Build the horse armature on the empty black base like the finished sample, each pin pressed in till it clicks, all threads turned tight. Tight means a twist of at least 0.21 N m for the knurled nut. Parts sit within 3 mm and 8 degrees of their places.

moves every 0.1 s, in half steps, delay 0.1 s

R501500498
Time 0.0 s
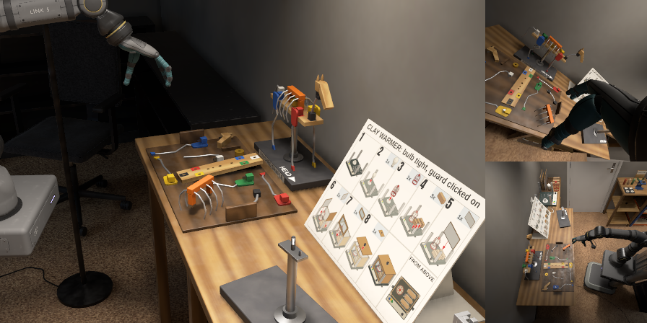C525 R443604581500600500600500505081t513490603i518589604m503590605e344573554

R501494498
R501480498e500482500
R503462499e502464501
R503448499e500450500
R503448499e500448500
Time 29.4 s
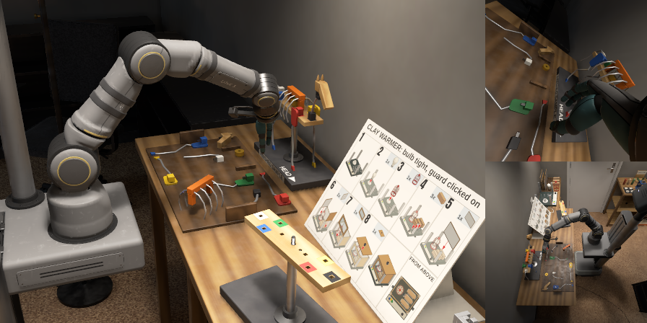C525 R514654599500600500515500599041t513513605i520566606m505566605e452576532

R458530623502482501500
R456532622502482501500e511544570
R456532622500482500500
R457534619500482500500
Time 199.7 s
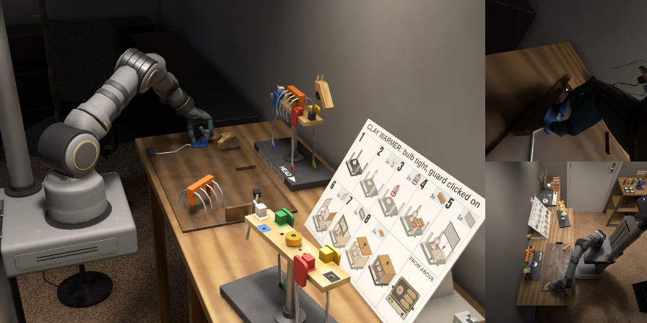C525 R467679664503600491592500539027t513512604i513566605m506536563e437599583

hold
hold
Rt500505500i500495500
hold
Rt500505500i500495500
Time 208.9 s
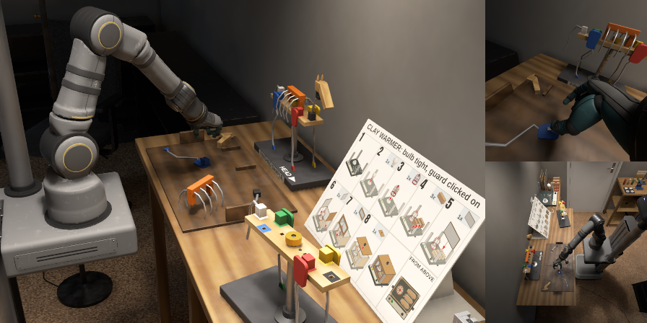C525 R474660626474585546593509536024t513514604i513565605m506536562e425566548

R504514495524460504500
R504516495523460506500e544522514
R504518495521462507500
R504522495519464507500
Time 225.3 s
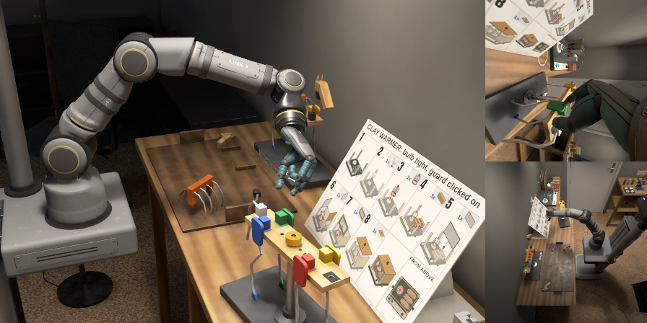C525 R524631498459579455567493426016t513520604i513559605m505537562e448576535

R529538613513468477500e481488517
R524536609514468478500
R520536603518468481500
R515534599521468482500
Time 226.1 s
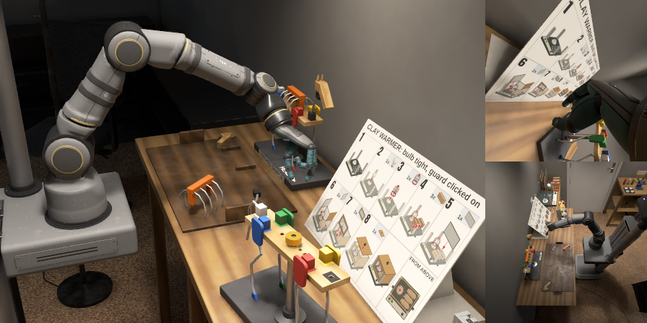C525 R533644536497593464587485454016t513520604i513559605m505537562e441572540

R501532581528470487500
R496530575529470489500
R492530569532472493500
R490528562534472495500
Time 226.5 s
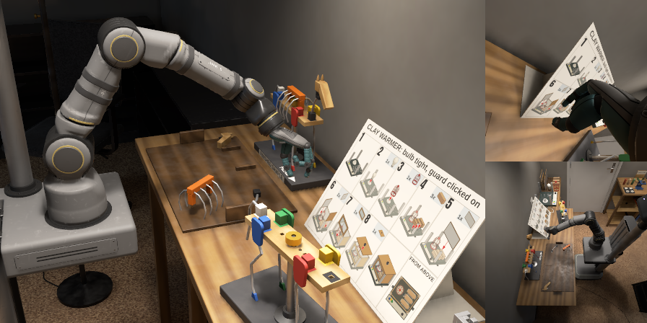C525 R533650551510598481593484468016t513520604i513559605m505537562e438571541

R487528559536472496500
R488528557536472496500
R484528556537474497500
R483526553537474498500
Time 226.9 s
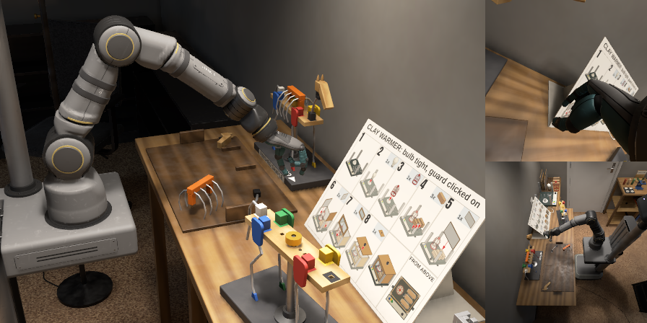C525 R531655562515599504597486482016t513520604i513559605m505537562e437570540

R472528547537474505500e496500516
R469526540536474507500e498502518
R465522532538476507500e502502507
R463518525538478507500e506502489
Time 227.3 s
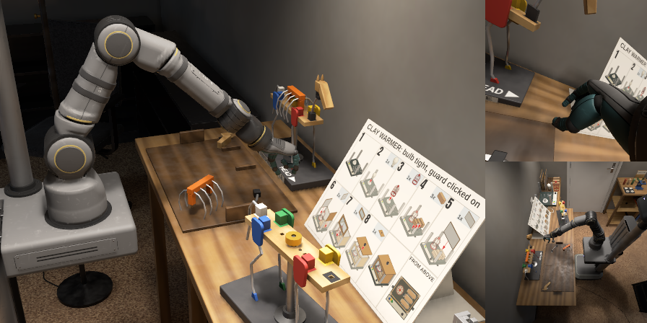C525 R527660572511596527599490494016t513520604i513559605m505537562e436570542

R459518519539478510500
R455520518538478512500
R455522518538478512500
R457524519536480511500
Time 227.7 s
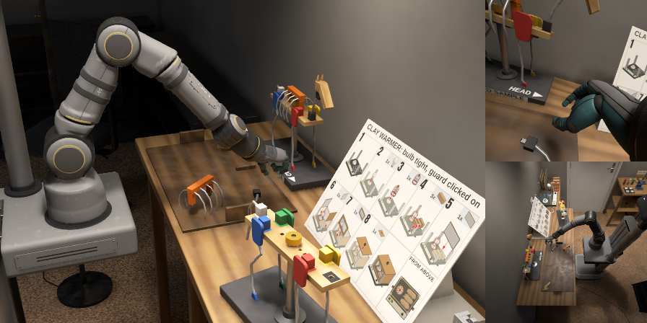C525 R519663577501587549600495506016t513520604i513559605m505537562e438570540

R462528516531482509500
R470534513524484509500
R478540507519488507500
R487540506
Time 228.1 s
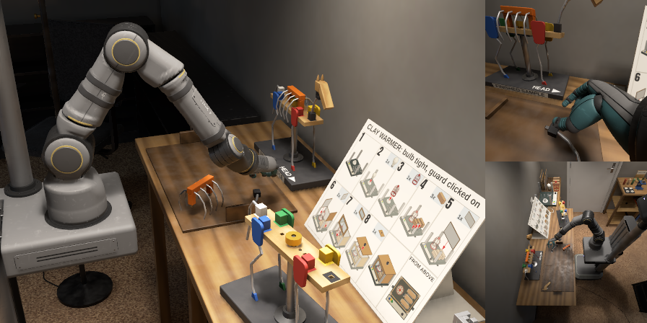C525 R512667580490576564599499517016t513520604i513559605m505537562e443573539

R495536502506498502500
R497526501
R500516500502500501500
R500508500
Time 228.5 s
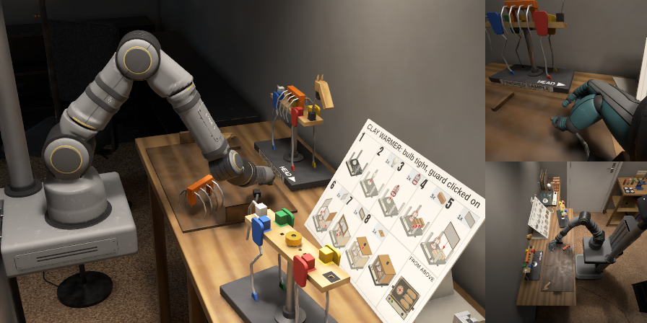C525 R510674581487572568598500519016t513520604i513559605m505537562e448577538

hold
hold
hold
R501504498t500499500i500501500
R501508498
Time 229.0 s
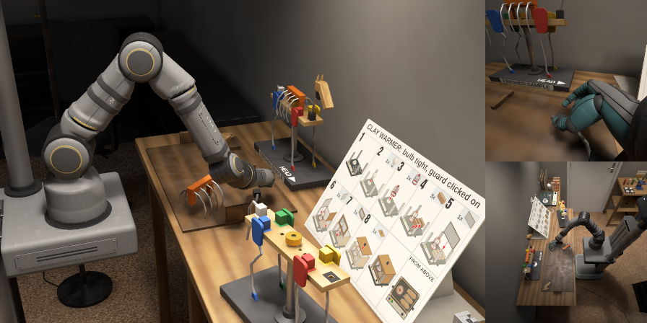C525 R510675581486572568598500520016t513520604i513559605m505537562e449578539

R501516498
R501522498
R500524500
R500524500
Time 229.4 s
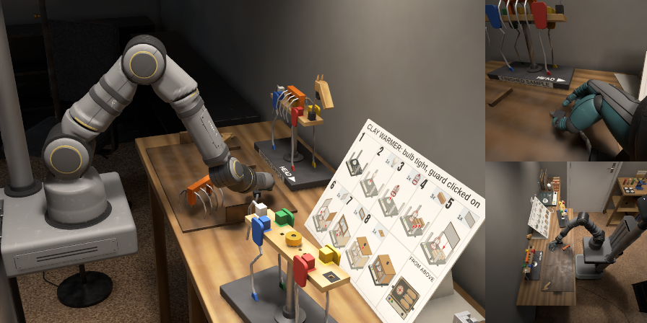C525 R510678581486572568598500520017t513519604i513560605m505537562e451579539

R502518501
R501512498
R501506498
hold
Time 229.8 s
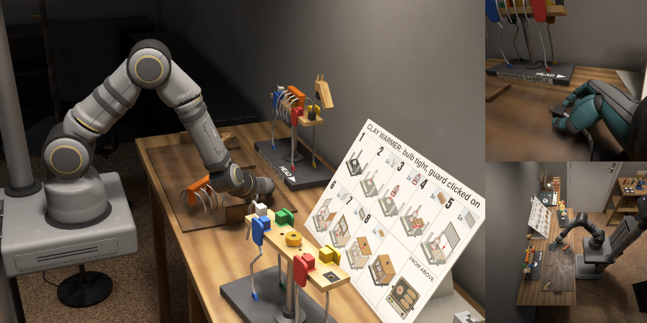C525 R510681581486572568598500520017t513519604i513560605m505537562e453581539

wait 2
Rt500505500i500495500
hold
Ri500495500
Rt500504500i500495500
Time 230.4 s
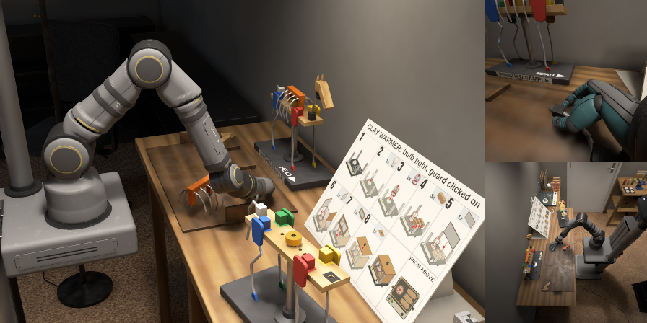C525 R510681581486572568598500520012t513522604i513557605m505537562e453581539

Rt500503500i500495500
Rt500503500i501494500
Rt500503499i501495498
R500500500t501514496i502486495m500500498
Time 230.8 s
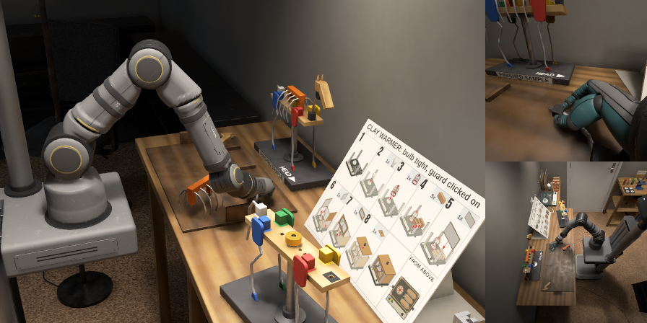C525 R510681581487572568598500520008t513525605i513553606m505537562e453581539

Rt502523491i504478490m500500497
Rt503526489i505476489
Rt503526489m500500497
Ri505476488
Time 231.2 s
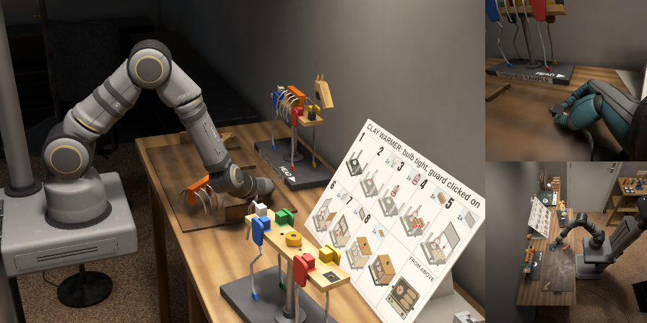C525 R510681581486572568598500520005t513526604i513551605m505537560e453581539

Rm500500497
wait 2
R500494500m500500498
R500488500
R500474500500498500500
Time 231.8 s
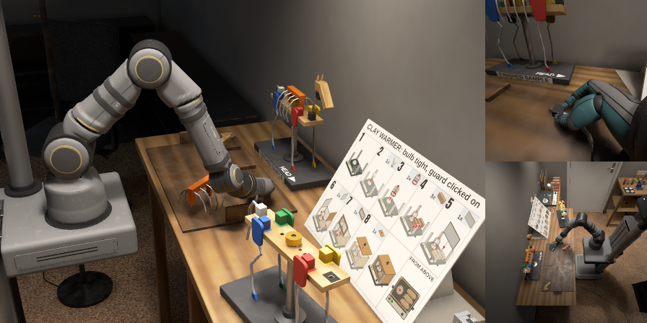C525 R510681581486572568598500520005t513527604i513551605m505537556e453581539

R499458497m500500498
R492434493499496496500
R485416488497494490500
R473398482495488483500
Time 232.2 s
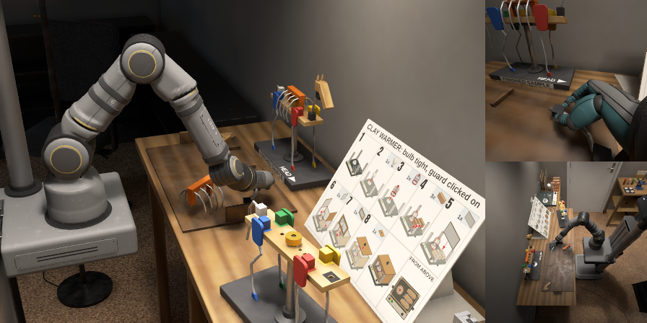C525 R510674581486572568598499521005t513527604i513551605m505537554e449577538

R464388476494484476500
R454382468494480470500
R448382466493478468500
R445382463493476466500
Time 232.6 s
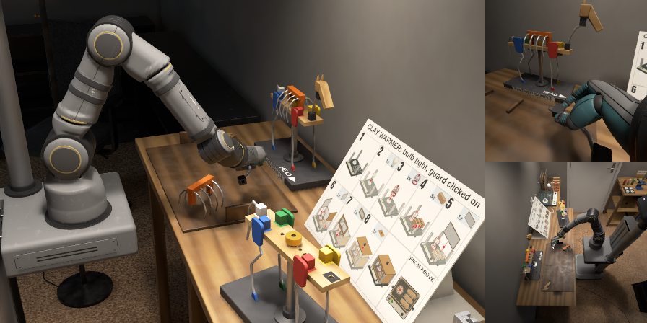C525 R504656577491576565595487529005t513527604i513551605m505537554e433567535

R443382464493474466500
R443382463493474466500
R443384463491474465500
R443384463491476465500
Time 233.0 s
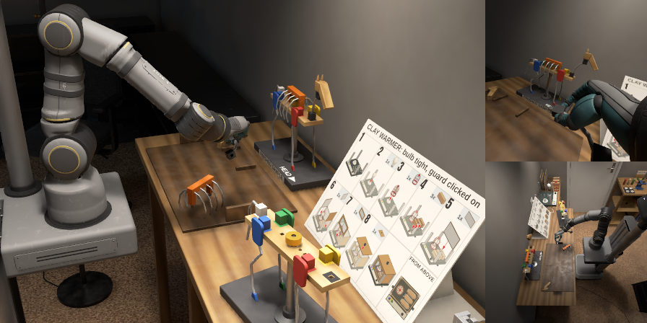C525 R494635570498580560585470543005t513527604i513551605m505537554e411562532

R443382463491476465500
R443382463491474465500
R446382461491474465500
R446382461493474466500
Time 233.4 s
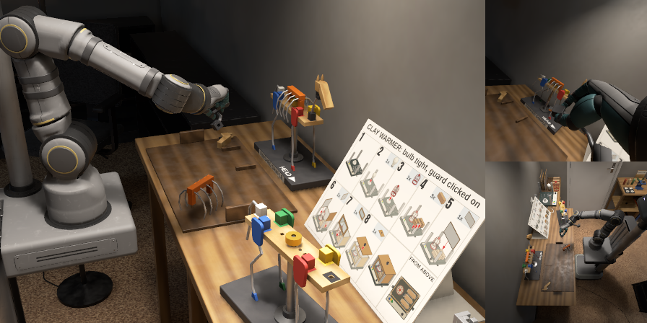C525 R484615564508582556570455556005t513527604i513551605m505537554e392564531

R446382461493474466500
R445384463493474466500
R447388464493476466500
R454400468494480470500
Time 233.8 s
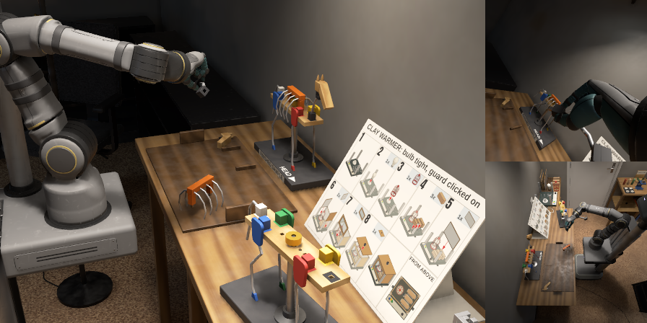C525 R475595557517582554550445567005t513527604i513551605m505537554e381567531

R463418474494482475500
R473440482496486482500
R483460488498490489500
hold
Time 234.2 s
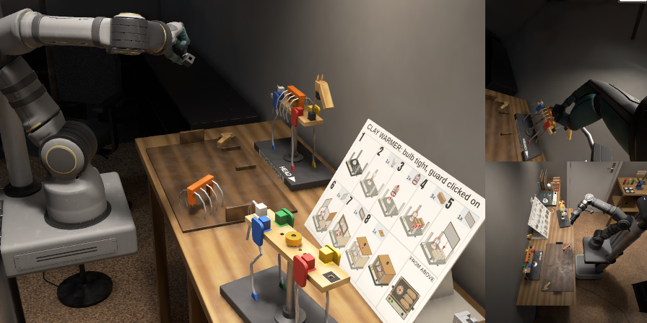C525 R467579552525581554532441574005t513527604i513551605m505537554e377569530

R499492497501498498500
hold
hold
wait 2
R504500499
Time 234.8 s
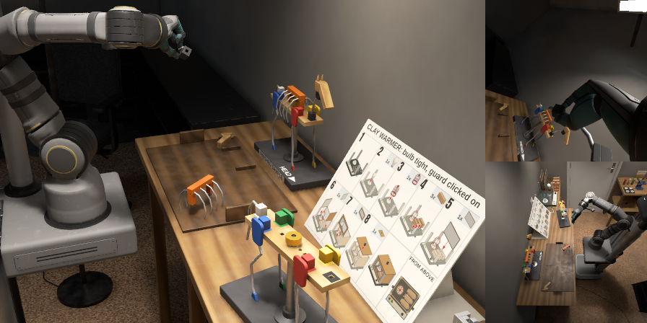C525 R466577551526580554529440575005t513527604i513551605m505537554e377569530

R506500500
hold
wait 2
B500499500
B498494500
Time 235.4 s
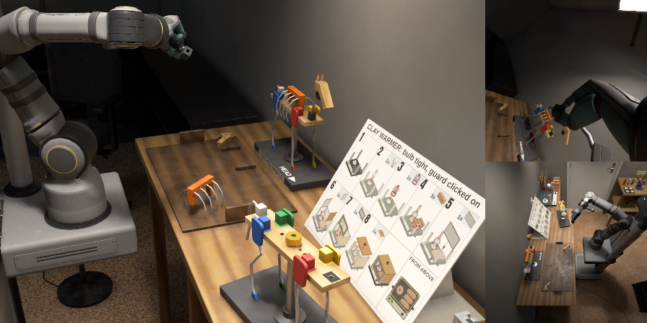C525 R466577551526580554529440575005t513527604i513551605m505537554e377569530

B496484500
B492472500
R503500491500500500500 B489460500
B486450500
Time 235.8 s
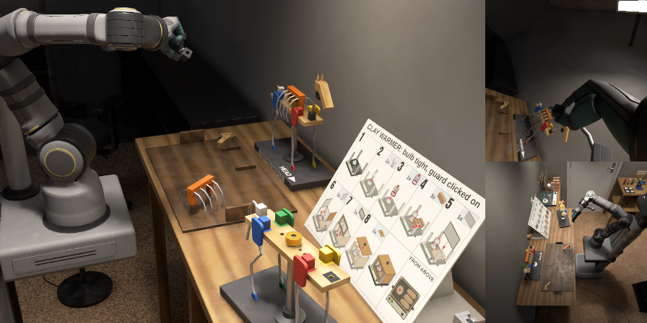C525 R467577546526580554529440575005t513527604i513551605m505537554e378569524

B485442500
B483437499
B482434499
B482433500
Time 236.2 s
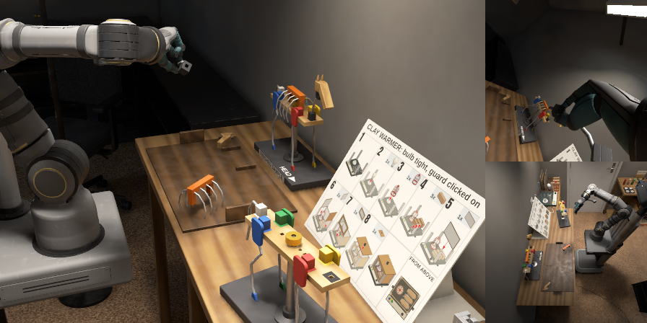C525 R469577522526580554529440575005t513527604i513551605m505537554e380569501

B482435500
B483439500
B485445500
B488453500
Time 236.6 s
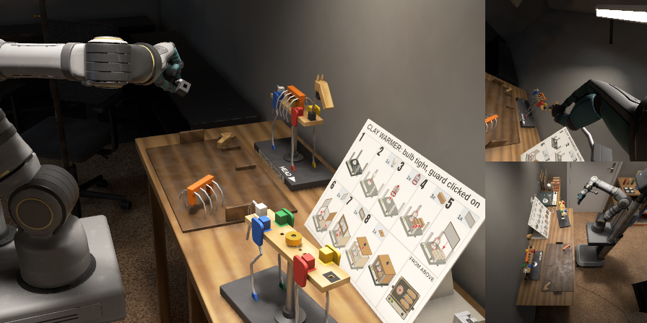C525 R471577494526580554529440575005t513527604i513551605m505537554e382569473

B490463500
B493474500
B496486500
hold
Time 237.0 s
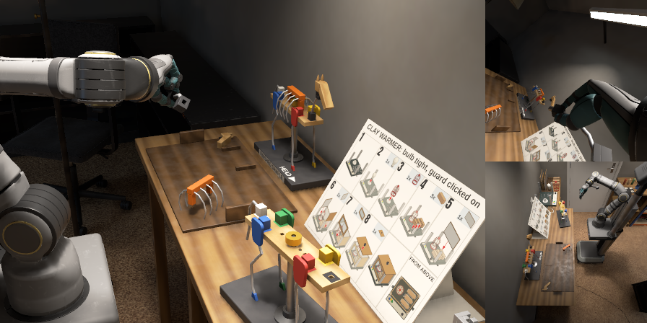C525 R472577477526580554529440575005t513527604i513551605m505537554e383569456

hold
hold
hold
R503500497
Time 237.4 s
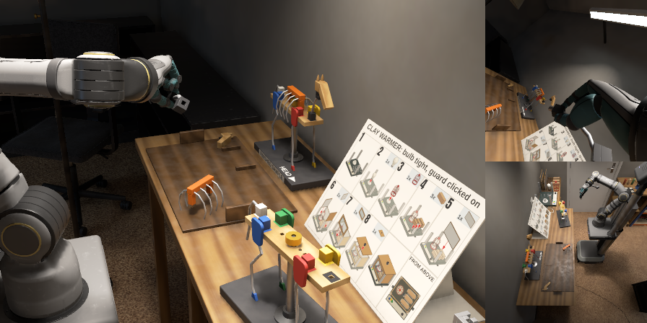C525 R472577477526580554529440575005t513527604i513551605m505537554e383569455

R510504495499498497500
R518512492496496494500
R532522482493492489500
R546534472488488485500
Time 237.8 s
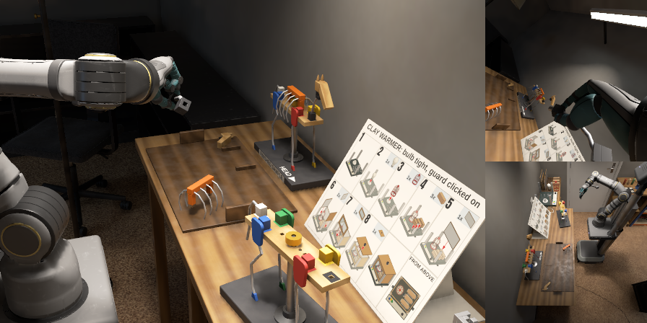C525 R473577476527580554528440575005t513527604i513551605m505537554e384568455

R566546460484482479500
R579556452480480474500
R587564448479476471500
R590566445477476468500
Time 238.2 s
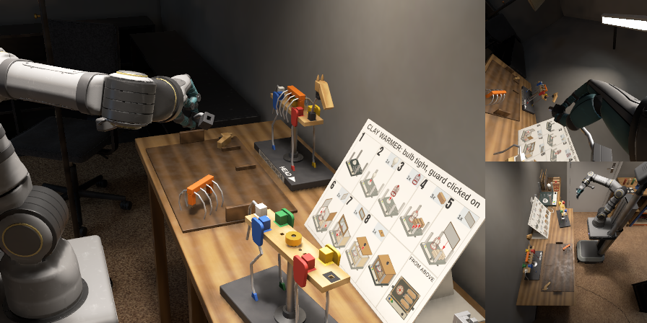C525 R483585470531581550513444582005t513527604i513551605m505537554e396564453

R590568445477476468500
R591566443478476467500t504526489i505476489m500501499
R590568445477476468500
R591566443477476468500
